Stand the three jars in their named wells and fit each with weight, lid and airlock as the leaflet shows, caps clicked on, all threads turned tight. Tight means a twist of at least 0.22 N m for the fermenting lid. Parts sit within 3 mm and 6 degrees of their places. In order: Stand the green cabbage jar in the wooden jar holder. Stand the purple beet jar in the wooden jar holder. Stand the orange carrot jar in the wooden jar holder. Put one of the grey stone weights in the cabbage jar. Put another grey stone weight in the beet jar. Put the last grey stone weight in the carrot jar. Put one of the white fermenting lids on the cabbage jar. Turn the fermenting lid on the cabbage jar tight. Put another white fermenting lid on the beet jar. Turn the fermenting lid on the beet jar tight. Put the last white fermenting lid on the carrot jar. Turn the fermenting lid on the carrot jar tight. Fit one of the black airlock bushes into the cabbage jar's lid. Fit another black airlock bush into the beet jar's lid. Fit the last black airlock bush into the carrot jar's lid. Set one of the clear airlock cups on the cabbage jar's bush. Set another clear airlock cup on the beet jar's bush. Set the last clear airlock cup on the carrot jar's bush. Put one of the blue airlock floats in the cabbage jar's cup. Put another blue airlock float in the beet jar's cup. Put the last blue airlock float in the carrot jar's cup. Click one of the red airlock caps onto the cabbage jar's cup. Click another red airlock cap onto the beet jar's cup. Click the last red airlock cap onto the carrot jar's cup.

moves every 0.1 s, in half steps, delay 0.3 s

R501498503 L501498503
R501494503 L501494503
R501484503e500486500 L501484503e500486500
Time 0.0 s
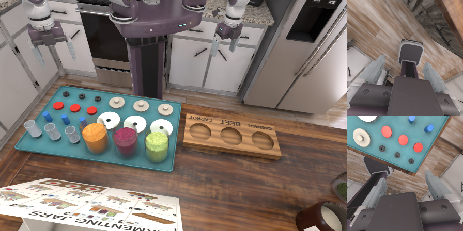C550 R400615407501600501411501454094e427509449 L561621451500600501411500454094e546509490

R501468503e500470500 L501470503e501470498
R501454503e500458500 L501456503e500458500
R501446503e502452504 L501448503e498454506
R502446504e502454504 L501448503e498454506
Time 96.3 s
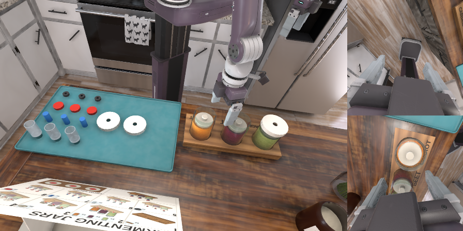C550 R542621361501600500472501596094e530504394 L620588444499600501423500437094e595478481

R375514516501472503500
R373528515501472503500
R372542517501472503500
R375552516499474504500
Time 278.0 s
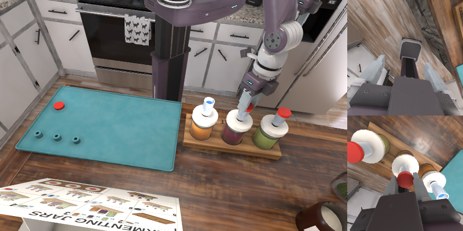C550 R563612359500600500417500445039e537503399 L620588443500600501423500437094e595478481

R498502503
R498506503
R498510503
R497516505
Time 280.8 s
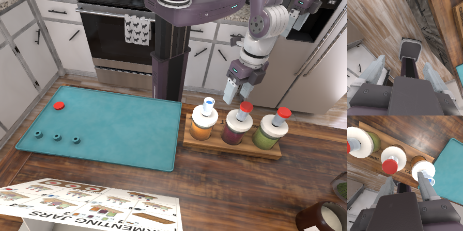C550 R550605362500600500410500456059e530495402 L620588444499600501423500437094e595478481

R373504522501534503500
R375512524501534503500
R375522524501534503500
R374530525501534503500
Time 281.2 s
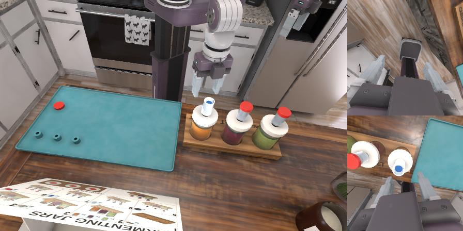C550 R526605366501600500403501478059e517490404 L620588444499600501423500437094e595478481

R374534525499534502500
R375536524499534502500
R374538525501534503500
R374538525501534503500
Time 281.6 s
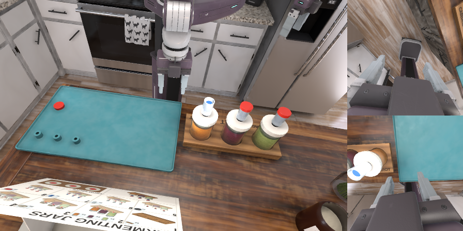C550 R500610371501600500400501502059e503490403 L620588443499600501423500437094e596478481

R374536525499534504500
R372536524499536504500
R374536525501536503500
R374536525501534503500
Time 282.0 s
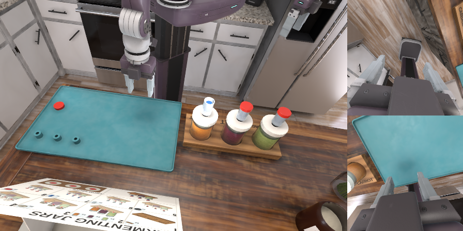C550 R475618375502600500403502526059e486496401 L620588443499600501423500437094e596478481

R374536525501534503500
R374538525501534503500
R374536525499534504500
R377536525499534504500
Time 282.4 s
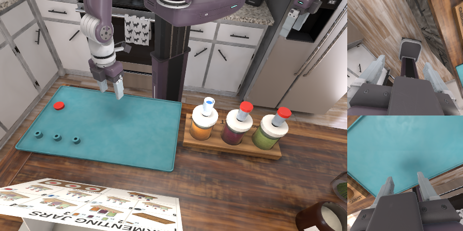C550 R449626380501600500413501549059e468504403 L620588443500600501423500437094e596478481

R377536525501534503500
R377538525501534503500
R383538522501532503500
R396536521499530504500
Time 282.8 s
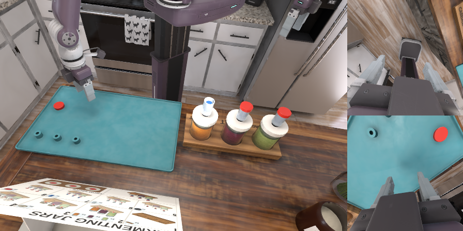C550 R423634385501600500428501569059e452515407 L619588444500600501423500437094e596478481

R414536518499524504500
R434536514499518502500
R453536510499514502500
R470534506
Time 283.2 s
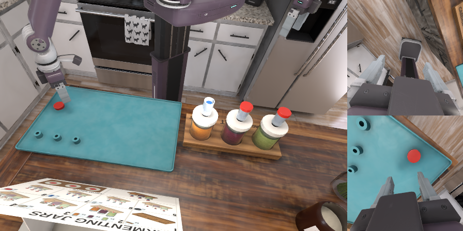C550 R400642389501600500445500583059e440529412 L619588444500600501423500437094e596478481

R483528504501504503500
R494520501
hold
R502502501499500502500
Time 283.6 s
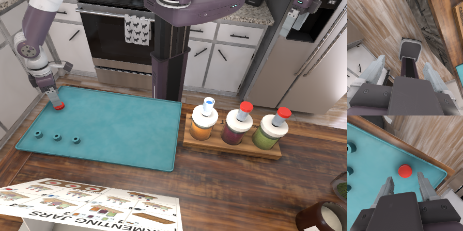C550 R391649391501600500451500587059e435542414 L619588444500600501423500437094e596478481

R502498501
hold
hold
hold
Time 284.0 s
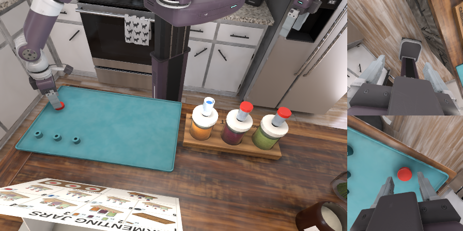C550 R391651391500600500452500588059e435545414 L619588444500600501423500437094e596478481

hold
hold
R504498501
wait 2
R502500501
R502512501
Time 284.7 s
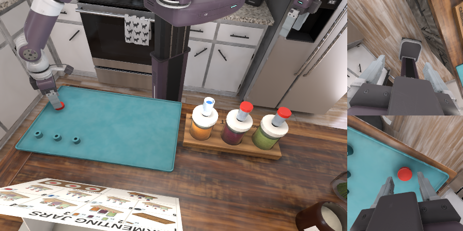C550 R391651391500600500452500588059e435545414 L619588444500600501423500437094e596478481

R502524501
R500530500
R502528501
R502516501
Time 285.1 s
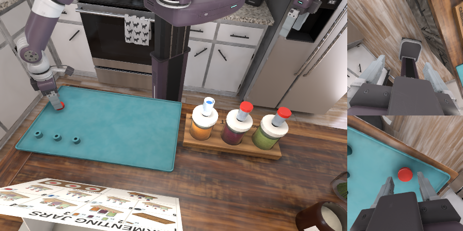C550 R391653391500600500452500588059e435546414 L619588444500600501423500437094e596478481

hold
hold
R502496501500500500471
hold
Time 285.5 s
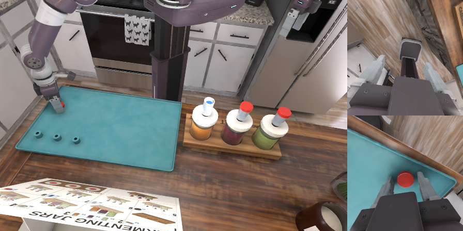C550 R391658390500600500452500588059e435552414 L619588444500600501423500437094e596478481

hold
hold
hold
hold
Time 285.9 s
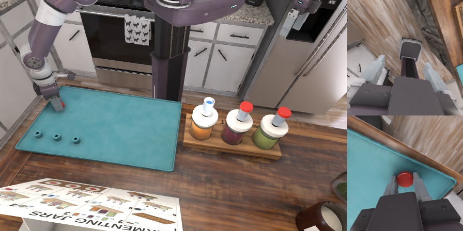C550 R391658390500600500452500588039e435552414 L619588444500600501423500437094e596478481

R502492501
R504486501
R514474500500496500500
R527464499500492500500
R544456495500488500500
R561454490500484500500
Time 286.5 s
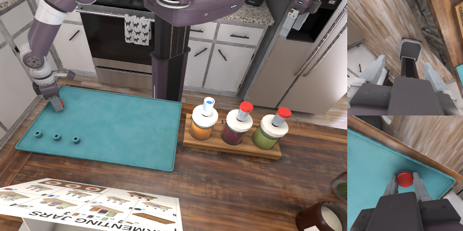C550 R391657390500600500452500588038e435550414 L619588444500600501423500437094e596478481

R582454484501478498500
R597454482501472498500
R613454481501468498500
R623454480501466498500
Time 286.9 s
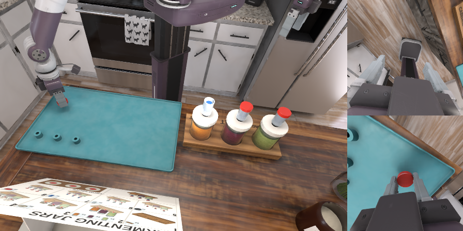C550 R399649389499600500445500584038e438537412 L619588444500600501423500437094e596478481

R626454479499466497500
R626456479499466497500
R626456479502464497500
R626456479502464497500
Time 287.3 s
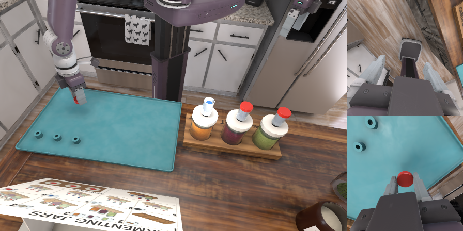C550 R421640384498600500428499570038e449521407 L619588444500600501423500437094e596478481

R626454479499464497500
R626454479499464497500
R626454479501464498500
R626456479502464497500
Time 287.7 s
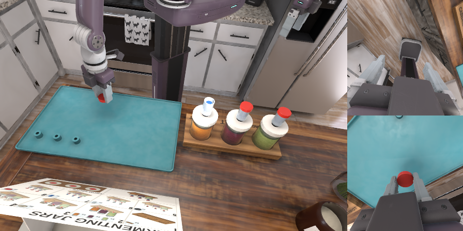C550 R447631379499600500413499550038e464509402 L620588444500600501423500437094e596478481

R626456479501464496500
R626454479499466497500
R626454479499466497500
R627454480502464497500
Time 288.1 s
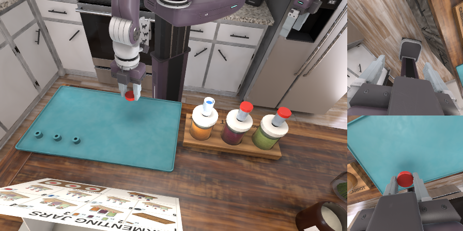C550 R472621375498600500403498526038e483499399 L620588443500600501423500437094e596478481

R626456479502464497500
R623456480499464497500
R617464481499466497500
R608474484499470497500
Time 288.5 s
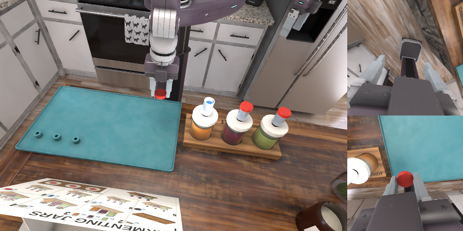C550 R498612370499600500400499502038e500493401 L620588443500600501423500437094e595478480

R591484485499476497500
R571494489501480498500
R550502492501484498500
R535506494499490497500
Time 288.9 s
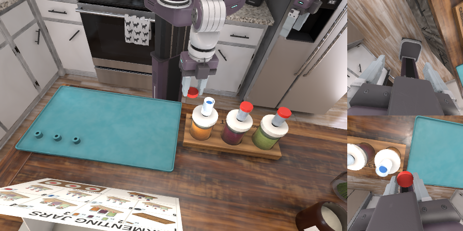C550 R519606366499600500402499480038e514490403 L620588443500600501423500437094e595478481

R518508498499494497500
R507506500
hold
hold
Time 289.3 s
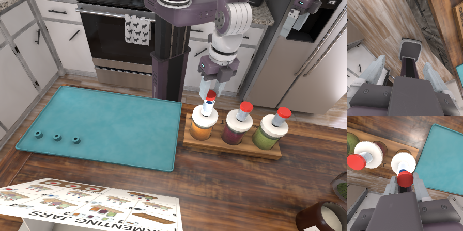C550 R533605363499600500406500467038e520492402 L620588443500600501423500437094e595478481

hold
hold
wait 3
R497498505
hold
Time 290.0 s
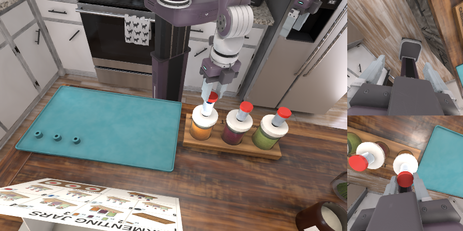C550 R534606363500600500406500466038e520493401 L620588443500600501423500437094e595478481

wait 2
R499502502
R499506502
R501510503
R501510503
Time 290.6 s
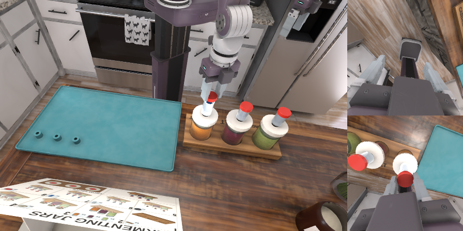C550 R534606363500600500406500466038e520492402 L620588444500600501423500437094e595478481

R499510502
R499508502
R499510502
R501510503
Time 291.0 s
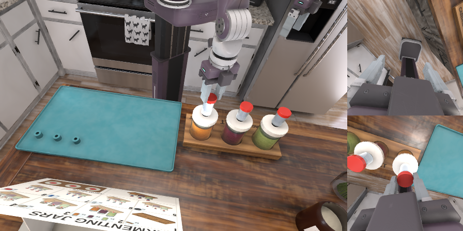C550 R534609363500600500406500466038e521494401 L620588443500600501423500437094e595478481

R499498502
R499496502
hold
hold
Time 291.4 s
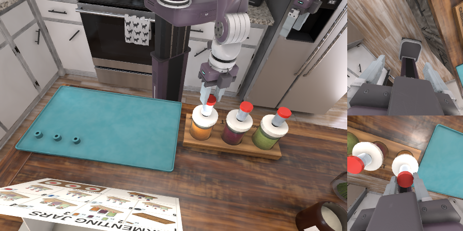C550 R534610363500600500406500466039e521495400 L620588444500600501423500437094e595478481

hold
hold
hold
R499496504
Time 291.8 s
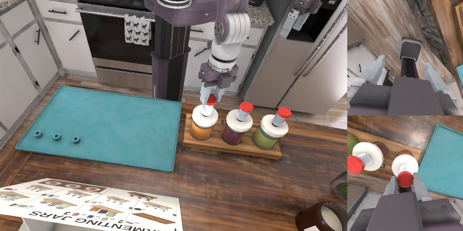C550 R534610363500600500406500466038e521495400 L620588443500600501423500437094e595478481

hold
R499502504
R501506503
R501510503
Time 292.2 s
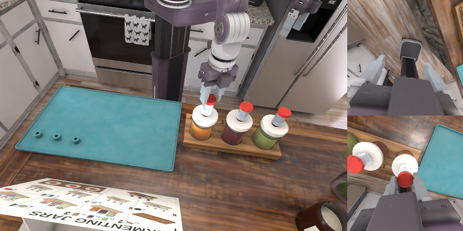C550 R534610363500600500406500466038e521495400 L620588444500600501423500437094e595478481

R501510503
R499510502
R498498503
hold
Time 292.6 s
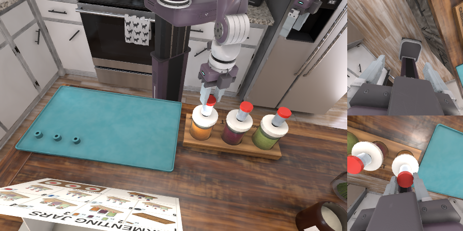C550 R534611363500600500406500466038e521496399 L620588444500600501423500437094e595478481

hold
hold
R501498503
hold
